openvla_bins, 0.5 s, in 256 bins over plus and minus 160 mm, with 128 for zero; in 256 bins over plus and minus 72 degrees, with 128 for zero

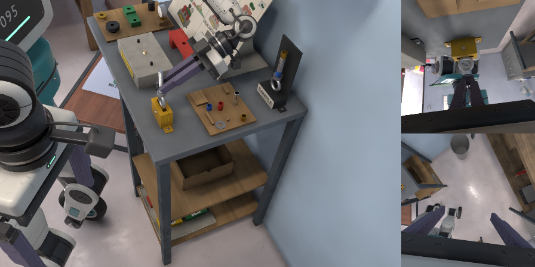R -193 120 531, -6 63 77, -26 74 -62, 128. L -99 -126 1005, -82 56 9, 43 71 -55, 11. Base. Camera 831, 6 -63 -77

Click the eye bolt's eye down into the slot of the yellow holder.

128 128 128 128 128 128 255 126 148 153 128 128 128 0 128 128 128
